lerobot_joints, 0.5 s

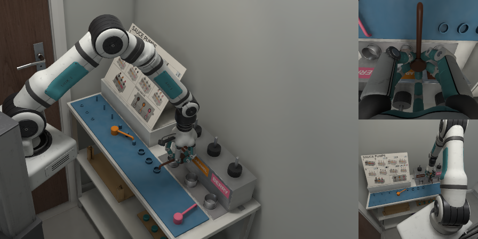R joints 35 41 102 0 37 -52, 500 -306 131, 0 0 -100, 96 29 0, 27, tips 0 -21 145, 20 -6 145, 13 17 145, -12 18 145, -20 -7 145. Torso joints 735. Base. Camera -564 -906 1330, 66 39 -64, 57 -82 9
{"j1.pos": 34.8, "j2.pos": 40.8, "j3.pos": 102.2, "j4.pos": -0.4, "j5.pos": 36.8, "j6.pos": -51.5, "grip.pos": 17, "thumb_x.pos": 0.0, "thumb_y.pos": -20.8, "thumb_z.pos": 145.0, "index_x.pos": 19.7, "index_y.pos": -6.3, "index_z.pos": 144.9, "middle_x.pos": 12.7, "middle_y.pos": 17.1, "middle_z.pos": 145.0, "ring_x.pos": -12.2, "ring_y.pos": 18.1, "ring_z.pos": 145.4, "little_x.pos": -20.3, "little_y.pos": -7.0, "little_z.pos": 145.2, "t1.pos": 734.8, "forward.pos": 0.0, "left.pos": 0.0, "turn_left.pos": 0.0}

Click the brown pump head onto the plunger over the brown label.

{"j1.pos": 29.5, "j2.pos": 39.1, "j3.pos": 90.0, "j4.pos": 0.3, "j5.pos": 50.8, "j6.pos": -46.2, "grip.pos": 8, "thumb_x.pos": 0.0, "thumb_y.pos": 7.2, "thumb_z.pos": 125.8, "index_x.pos": -18.2, "index_y.pos": 6.3, "index_z.pos": 112.6, "middle_x.pos": -11.1, "middle_y.pos": -15.0, "middle_z.pos": 113.0, "ring_x.pos": 11.8, "ring_y.pos": -15.9, "ring_z.pos": 111.9, "little_x.pos": 18.1, "little_y.pos": 6.0, "little_z.pos": 112.8, "t1.pos": 734.8, "forward.pos": 0.0, "left.pos": 0.2, "turn_left.pos": 0.0}
